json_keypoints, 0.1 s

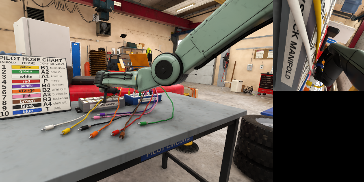R 870 -76 928, 16 -92 -36, 98 19 -3, 3, tips 19 38 129, 24 66 133, 8 54 74, -14 52 66. Camera 133 435 1100, 71 -68 -18, -69 -73 4
{"arm": {"points": [850.3, 34.2, 971.1, 858.8, -78.0, 927.9, 881.1, -73.8, 927.2], "thumb": [19.0, 38.4, 128.6], "index": [24.4, 66.0, 132.5], "middle": [8.1, 54.4, 74.3], "ring": [-13.7, 52.3, 66.2]}}

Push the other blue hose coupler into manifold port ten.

{"arm": {"points": [850.3, 34.1, 967.2, 860.2, -77.8, 923.7, 879.8, -74.0, 923.1], "thumb": [23.0, 52.3, 122.6], "index": [27.4, 52.0, 123.5], "middle": [8.1, 54.5, 75.4], "ring": [-13.7, 52.3, 67.2]}}
